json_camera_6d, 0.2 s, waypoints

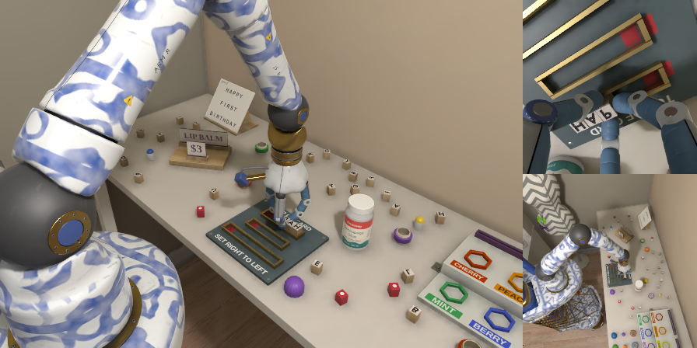R 48 93 922, 0 83 56, 28 -54 79, 14, tips 0 -16 147, 10 6 145, -14 9 147. Base. Camera 1361, 0 -83 -56
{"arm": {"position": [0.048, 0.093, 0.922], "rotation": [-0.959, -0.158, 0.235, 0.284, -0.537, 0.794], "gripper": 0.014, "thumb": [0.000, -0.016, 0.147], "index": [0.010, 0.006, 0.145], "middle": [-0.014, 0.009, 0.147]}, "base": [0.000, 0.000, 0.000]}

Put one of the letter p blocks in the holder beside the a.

{"arm": {"position": [0.048, 0.093, 0.922], "rotation": [-0.959, -0.158, 0.235, 0.284, -0.537, 0.794], "gripper": 0.016, "thumb": [0.000, -0.018, 0.147], "index": [0.012, 0.007, 0.145], "middle": [-0.015, 0.009, 0.147]}, "base": [0.000, 0.000, 0.000]}
